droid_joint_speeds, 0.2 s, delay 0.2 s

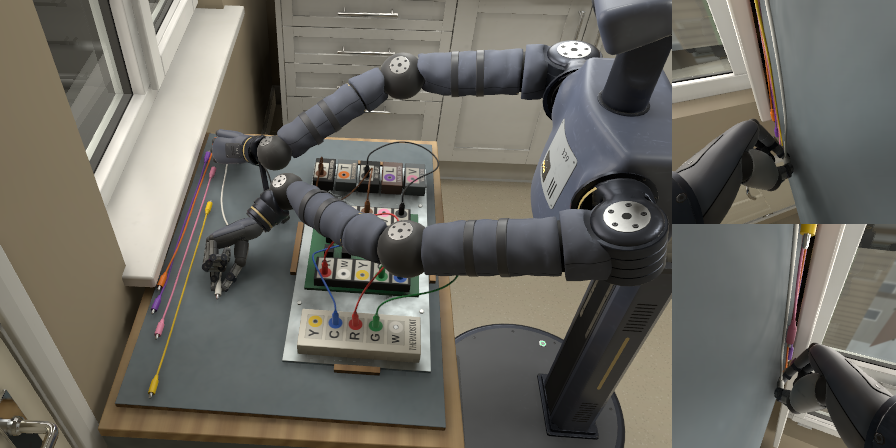R joints 83 10 -117 42 33 -62 37, 780 -277 22, 15 -84 -52, 99 17 2, 0, tips 14 39 124, 15 61 127, 6 44 71, -10 40 63, -21 39 56. L joints 73 -5 -91 39 12 -86 34, 719 132 22, 5 85 -52, -100 4 -3, 0, tips 14 -40 124, 15 -59 127, 6 -44 72, -10 -40 63, -21 -39 57. Torso joints 631. Base. Camera 445 889 977, 5 -70 -71, -100 -8 1

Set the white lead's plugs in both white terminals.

[0.15, 0.14, 0.03, 0.32, -0.01, -0.16, 0.01, 1.00, 0.000, 0.000, 0.000, 0.000, 0.000, 0.000, 0.000, 0.001, -0.009, 0.000, 0.000, -0.005, -0.003, 0.000, -0.006, 0.08, 0.14, 0.05, 0.32, 0.01, -0.20, -0.04, 1.00, 0.000, 0.000, 0.000, 0.000, 0.000, 0.000, 0.000, 0.000, -0.010, 0.001, -0.002, -0.014, -0.002, -0.001, -0.005, 0.001, 0.000, 0.000, 0.00]
